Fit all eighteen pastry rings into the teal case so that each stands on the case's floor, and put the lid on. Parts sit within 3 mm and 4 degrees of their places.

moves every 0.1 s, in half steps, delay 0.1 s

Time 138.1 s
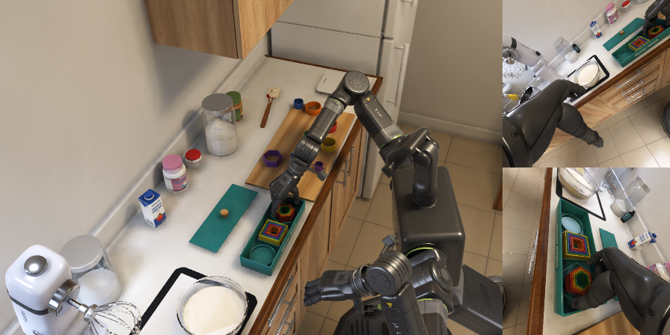C544 R508817537500600500417500444054t515499625i515594626m506543574r490541565l478539559e572755615 L533763410500600500591500458096t515512623i521394624m504394625r487393622l472396602e579778364

R495432541500504500500
R492452573499506498500
R489472601500508500500
R487490620500510500500e550548546
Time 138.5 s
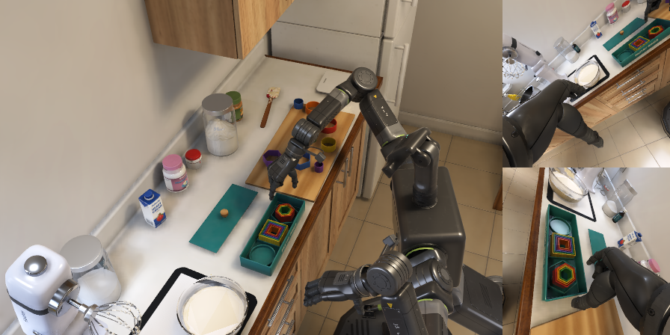C544 R506807550500600500415500447054t515499625i515594626m506543574r490541566l479539560e581758620 L533763410500600500591500457096t515512623i521394624m504394625r487393622l472396602e579778364

R485496624500510500500e546552542
R485500626500510500500e544552536
R485500624502510499500
R486502625502510499500
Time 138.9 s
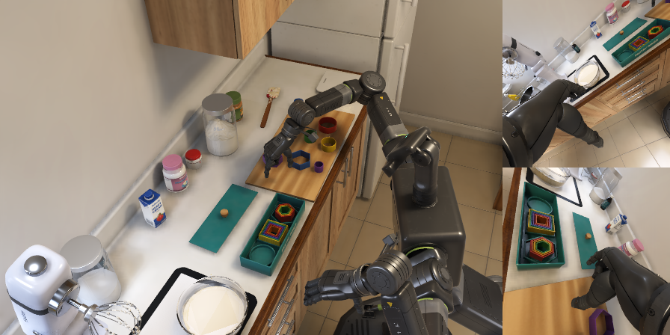C544 R503807576500600499412500453054t515499625i515594626m506543574r490541566l479539560e590768628 L533763410500600500591500458096t515512623i521394624m504394625r487393622l472396602e579778364

R486504622500510500500
R487514617500510500500
R488524605503508500500
R490532574503506500500
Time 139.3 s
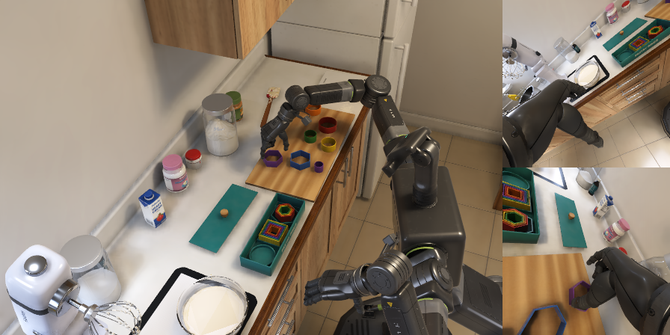C544 R500810599500600499409500459054t515499625i515594626m506543574r490541566l479539560e595774631 L533763410500600500591500457096t515512623i521394624m504394625r487393622l472396602e579778364

R494532545
R497522518
R500510506
hold
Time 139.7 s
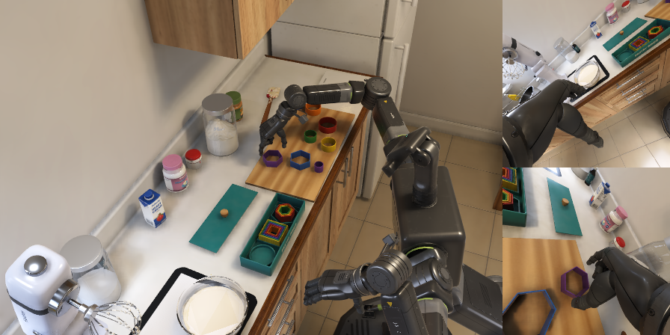C544 R499815606500600500408500460054t515499625i515594626m506543574r490541566l479539560e596776632 L533763410500600500591500458096t515512623i521394624m504394625r487393622l472396602e579778364

hold
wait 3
R500498497
hold
R500498497
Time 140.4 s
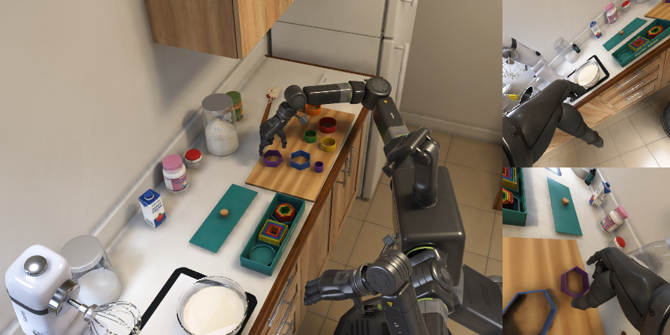C544 R499815605500600500408500460054t515499625i515594626m506543574r490541566l479539560e596776632 L533763410500600500591500458096t515512623i521394624m504394625r487393622l472396602e579778364

hold
hold
R500500500
R500506500500502500500
R501512502
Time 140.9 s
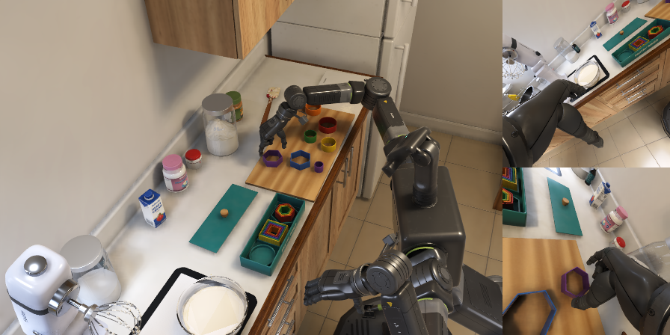C544 R499815605500600500408500461054t515499625i515594626m506543574r490541566l479539560e596776632 L533763410500600500591500457096t515512623i521394624m504394625r487393622l472396602e579778364

R501522502500502500500
R501528502500502500500
R500530500
R500524500
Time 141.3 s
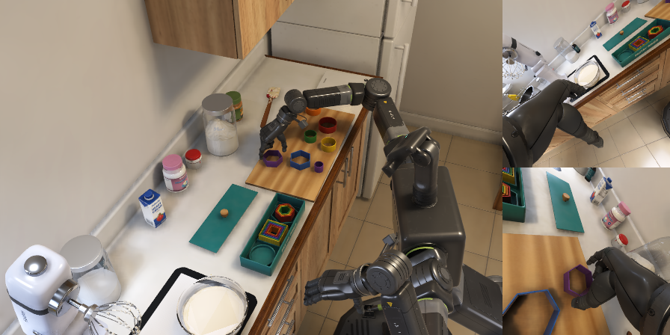C544 R499821605500600500408500462054t515499625i515594626m506543574r490541566l479539560e597777632 L533763410500600500591500458096t515512623i521394624m504394625r487393622l472396602e579778364

R500518500
R500510500
hold
hold
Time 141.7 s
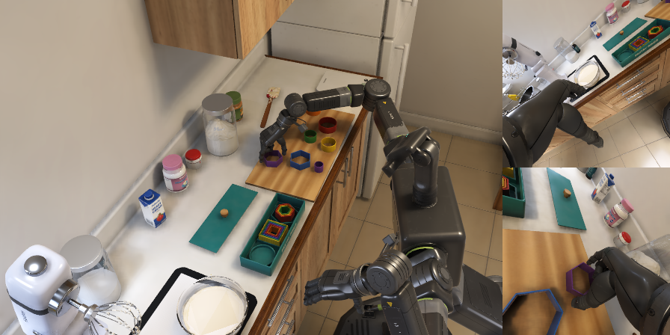C544 R499824605500600500408500462054t515499625i515594626m506543574r490541566l479539560e597778632 L533763410500600500591500458096t515512623i521394624m504394625r487393622l472396602e579778364

hold
Rt500505500i500496500
Rt500510500i500491500
Rt500511500i500490500
Rt500506500i500496500
Rt500503500i500498500l500500499
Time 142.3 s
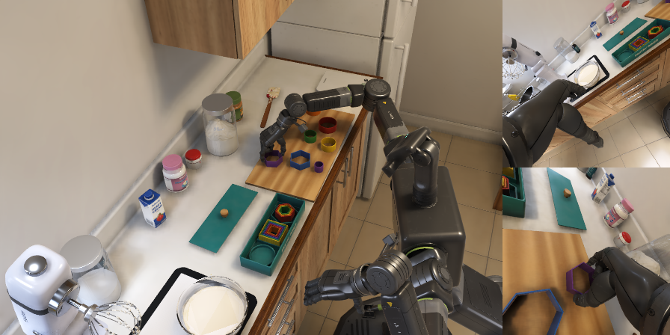C544 R499824605500600500408500462042t515508625i515587626m506543574r490541566l479539560e597778632 L533763410500600500591500458096t515512623i521394624m504394625r487393622l472396602e579778364

Rt500508500i500492500m500500497r500500497l500500498
Rt501513499i501487499l501500497
Rm500500497r500500497
R503496500t501515499i501486499m500500497r500500497l501501497
R503490500i501485499m500500497
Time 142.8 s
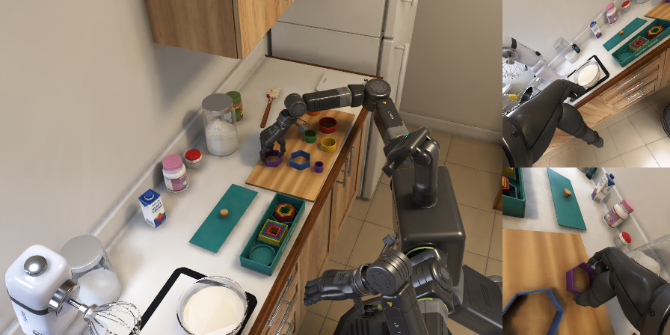C544 R499824605500600500408500462040t515509624i515585625m506543570r490540562l479539556e597778632 L533763410500600500591500458096t515512623i521394624m504394625r487393622l472396602e579778364

R500472500m500500497r500500497l500500498
R499448498m500500497r500500497l500500498
R501434492e495488497
R505432478500498500500m500500497r500501497l500501498
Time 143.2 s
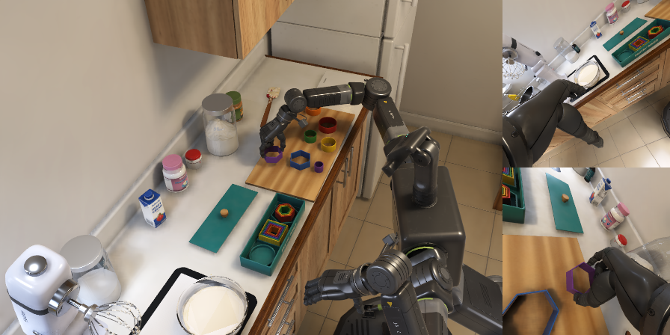C544 R499815605500600500408500462040t515509624i515585625m506544566r490540559l479540554e596776632 L533763410500600500591500457096t515512623i521394624m504394625r487393622l472396602e579778364

R507446449500496500500
R509464418500492500500
R512484395500490500500m500501498r499501499l500501499
R515494382500490500500
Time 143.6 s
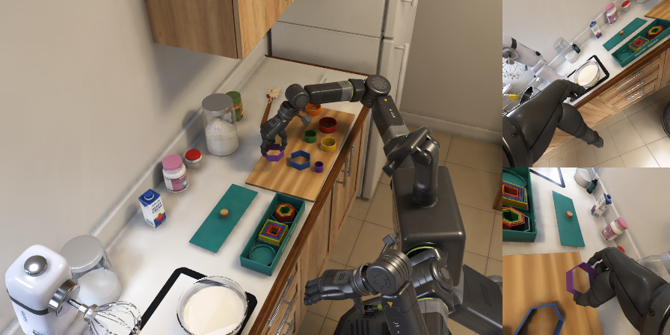C544 R501807590500600500409500457040t515509624i515585625m506544564r490541557l479541552e594771630 L533763410500600500591500458096t515512623i521394624m504394625r487393622l472396602e579778364

R517498375499488498500
R517498375499488498500r500501499l500501499
R517498372498488501500e458462473
R517498375498488501500e453462467
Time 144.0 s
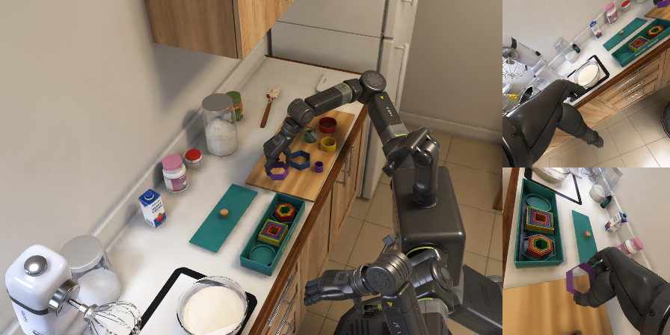C544 R505807561500600501414500449041t515509624i515585625m506545563r490543556l478542551e586763625 L533763410500600500591500458096t515512623i521394624m504394625r487393622l472396602e579778364

R515504379499488498500e448458461
R514512388499490498500e447460456
R513520407498492501500
R510528438498494501500
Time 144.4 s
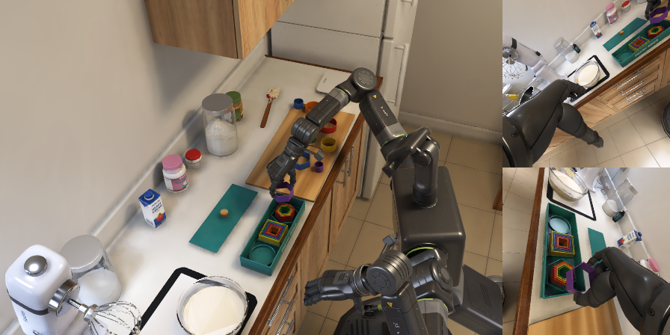C544 R508810539500600501417500444041t515509624i515585625m506545563r490543556l478542551e576755616 L533763410500600500591500458096t515512623i521394624m504394625r487393622l472396602e579778364

R505524469
R502518490
R502508499
R501502502
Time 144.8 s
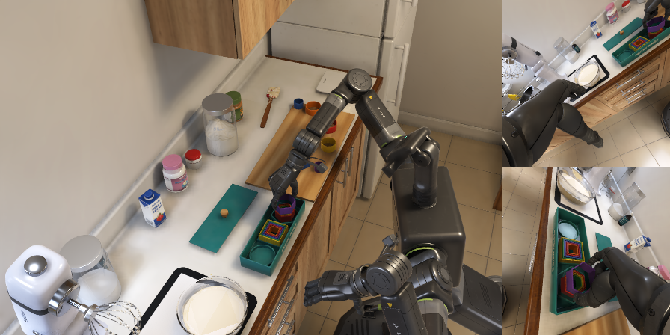C544 R508813536500600500418500443041t515509624i515585625m506545563r490543556l478542551e573754614 L533763410500600500591500457096t515512623i521394624m504394625r487393622l472396602e579778364

hold
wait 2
R501498504
hold
R501498504
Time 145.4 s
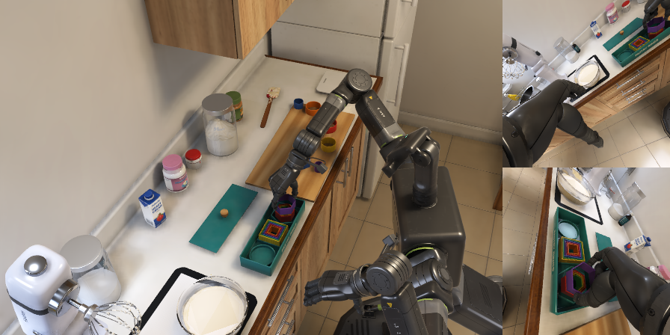C544 R508813537500600500418500443041t515509624i515585625m506545563r490543556l478542551e573754614 L533763410500600500591500457096t515512623i521394624m504394625r487393622l472396602e579778364

hold
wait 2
R501502502
R501504502
R503508503
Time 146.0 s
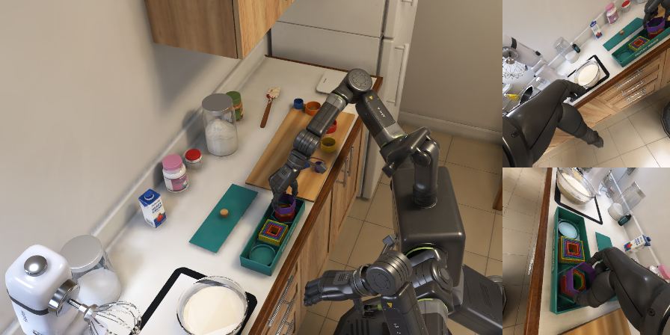C544 R508814537500600500418500443041t515509624i515585625m506545563r490543556l478542551e573754615 L533763410500600500591500458096t515512623i521394624m504394625r487393622l472396602e579778364

R503510503
R501512502
R501510502
R501510502
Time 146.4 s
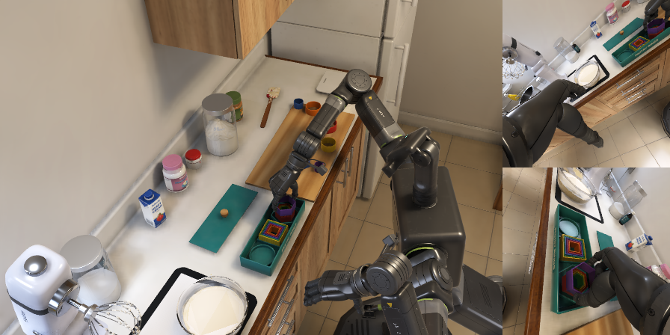C544 R508816537500600500418500443041t515509624i515585625m506545563r490543556l478542551e573755615 L533763410500600500591500458096t515512623i521394624m504394625r487393622l472396602e579778364

R501510502
R501512502
R501512502
R501510502
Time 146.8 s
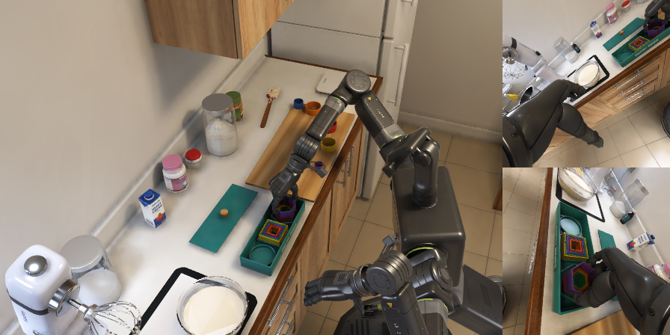C544 R508819537500600500418500443041t515509624i515585625m506545563r490543556l478542551e572756615 L533763410500600500591500458096t515512623i521394624m504394625r487393622l472396602e579778364

R500510500
R500510500
R501510502
R501510502
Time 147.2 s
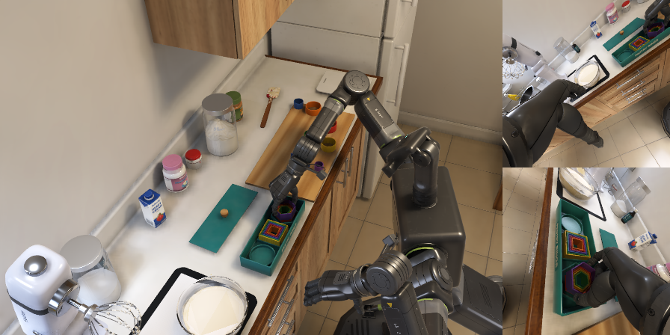C544 R508821537500600500418500443041t515509624i515585625m506545563r490543556l478542551e571756615 L533763410500600500591500458096t515512623i521394624m504394625r487393622l472396602e579778364

R501512502
R501512502
R501510502
R501508502
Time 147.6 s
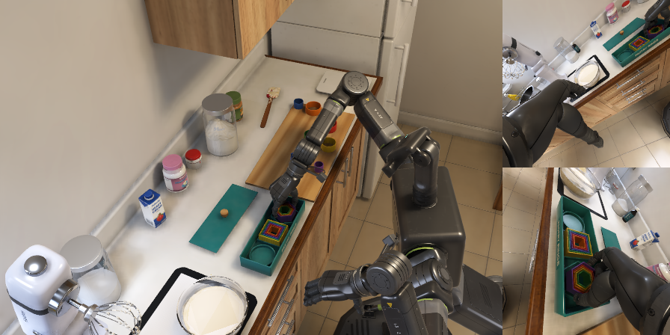C544 R508824537500600500418500443041t515509624i515585625m506545563r490543556l478542551e571757615 L533763410500600500591500458096t515512623i521394624m504394625r487393622l472396602e579778364

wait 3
Rt500510500i500490500
Rt500502500i500498500
Rt500499500i500501500
Rt500499500i500501500
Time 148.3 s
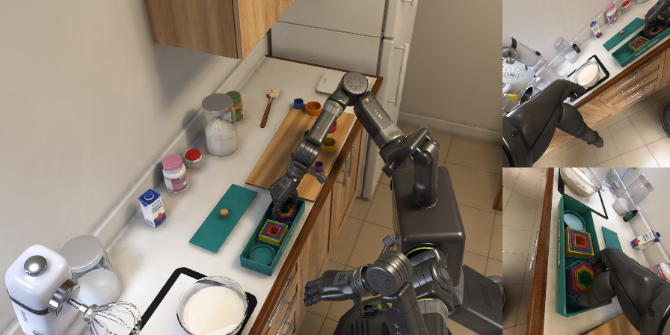C544 R508825537500600500418500443043t515507625i515587625m506545563r490543556l478542551e571757615 L533763410500600500591500458096t515512623i521394624m504394625r487393622l472396602e579778364

Rt500498500i500502500
Rt500498500i500502500
Rt500493500i500507500m500499503r500499502l500499501
R501500502t500490500i500510500m500500506r500497503l501498505
Ri500508500m500500506r500498506l500498503
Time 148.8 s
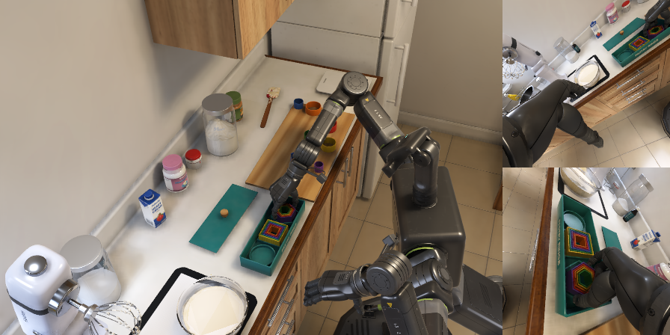C544 R508825537500600500418500443050t515503625i515591626m506544564r490542557l478542551e571757615 L533763410500600500591500458096t515512623i521394624m504394625r487393622l472396602e579778364

Rm500500506r500499504l501498506
R501496502m500500505r500500503
R501490502m500500505r500500502l501499504
R501478502m500500503r500500502
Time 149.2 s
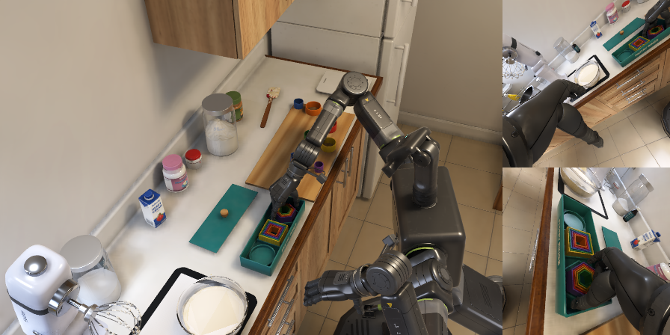C544 R508824537500600500418500443058t515497625i515597625m506544572r490540562l479539558e571757615 L533763410500600500591500458096t515512623i521394624m504394625r487393622l472396602e579778364

R501456502r500500502
R502438506500502500500r500500502l500500501e518490506
R505430522500506500500r500500502
R512434542500512500500r500500502
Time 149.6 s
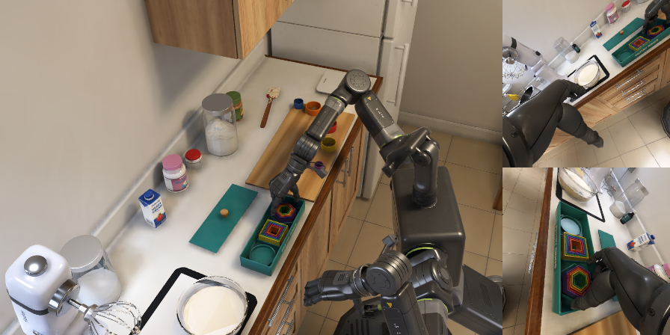C544 R508815538500600500417500444059t515497625i515597625m506544574r490540564l479539559e574755616 L533763410500600500591500458096t515512623i521394624m504394625r487393622l472396602e579778364

R520454572500522500500
R528476597500530500500
R533490612500534500500
R532496617500534500500e580560550
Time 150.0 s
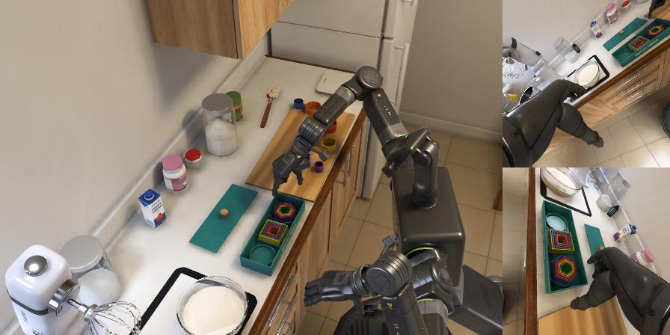C544 R512807553500600500409499458059t515496625i515597625m506544574r490540566l478539560e589759624 L533763410500600500591500457096t515512623i521394624m504394625r487393622l472396602e579778364

R532500620500536497500e577572547
R532502620502538499500
R533504619502536499500
R532506615502536499500
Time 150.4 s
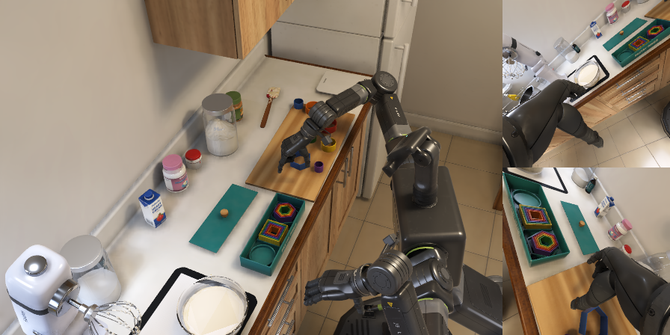C544 R520807580499600499401499486059t515496625i515597625m506544574r490540566l478539560e605775632 L533763410500600500591500457096t515512623i521394624m504394625r487393622l472396602e579778364

R530516611502534499500
R524526595502530499500
R517534569502522499500
R510532542502514499500
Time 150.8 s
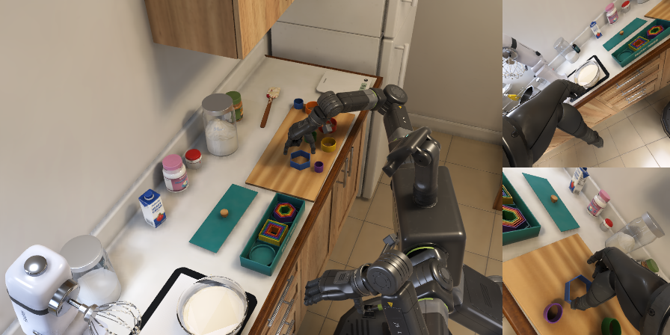C544 R525812600500600499400500507059t515496625i515597625m506544574r490540566l478539560e614792635 L534762410500600500591500458096t515512623i521394624m504394625r487393622l472396602e579778364

R504522517
R501512504
hold
hold
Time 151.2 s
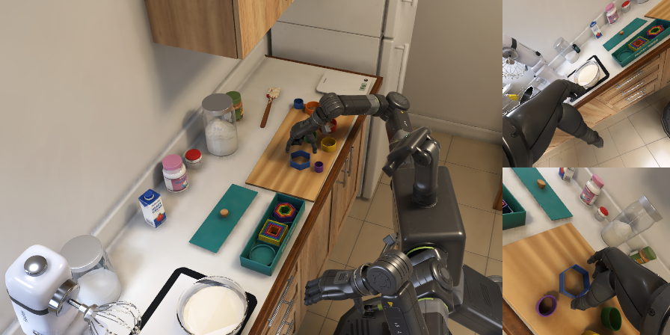C544 R526815602500600499400500509059t515496625i515597625m506544574r490540566l478539560e615795635 L534763410500600500591500458096t515512623i521394624m504394625r487393622l472396602e579778364

hold
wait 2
R497500500
hold
hold
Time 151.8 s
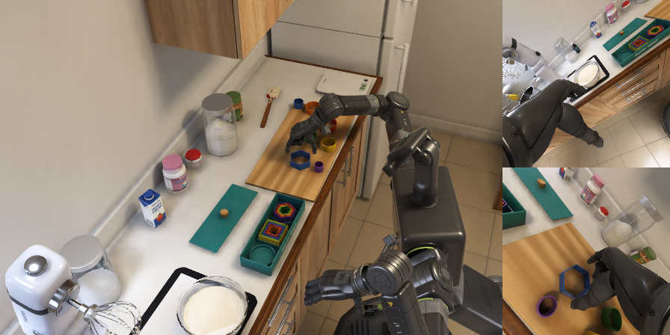C544 R526815602500600500400500509059t515496625i515597625m506544574r490540566l478539560e615795635 L533763410500600500591500457096t515512623i521394624m504394625r487393622l472396602e579778364

hold
R499504498
R499512498
R499522498
R500528500503500500500
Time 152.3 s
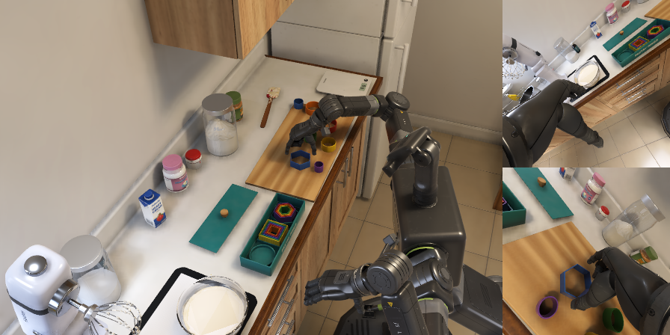C544 R526818602500600500400500509059t515496625i515597625m506544574r490540566l478539560e615796634 L534763410500600500591500457096t515512623i521394624m504394625r487393622l472396602e579778364

R500530500
R500526500500500500500
R500518500
R500510500
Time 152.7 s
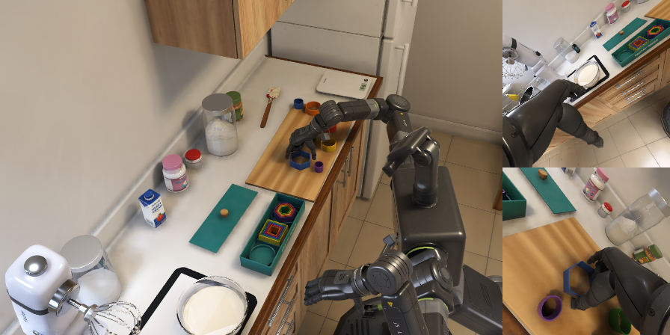C544 R526823602500600500400500509059t515496625i515597625m506544574r490540566l478539560e616798634 L534763410500600500591500458096t515512623i521394624m504394625r487393622l472396602e579778364

R499504498
hold
R498500501
hold
hold
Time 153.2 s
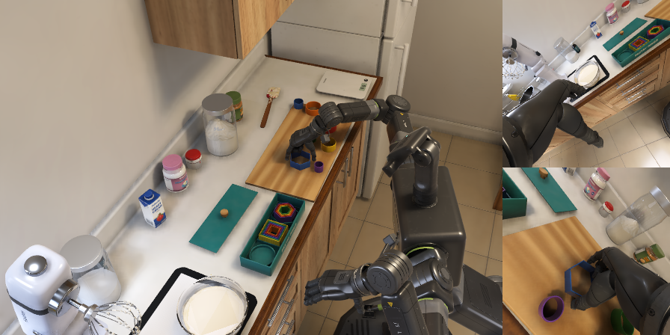C544 R525824602500600500400500509059t515496625i515597625m506544574r490540566l478539560e617798634 L534763410500600500591500458096t515512623i521394624m504394625r487393622l472396602e579778364

Rt500505500i500495500
Rt500510500i500489500
Rt500511500i500489500
Rt500502500i500498500
Rt500506501i501495501m500500498r500500498l500501499
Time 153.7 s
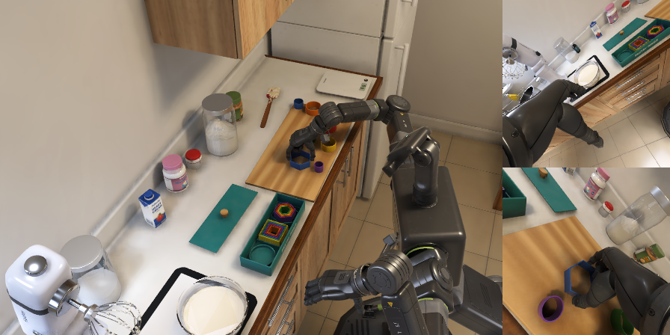C544 R525824602500600500400500509048t515503625i515590626m506544574r490540566l478539559e617799634 L534763410500600500591500458096t515512623i521394624m504394625r487393622l472396602e579778364

Rt500511501i501489501m500500497r500500497l501500497
R500496500t501513500i501487500m500500497l501501497
R500490500i500487500m500500497r500500497
R499472498t500513500m500500497r500500497l501500498
R499450498t500513500m500500497l500500498
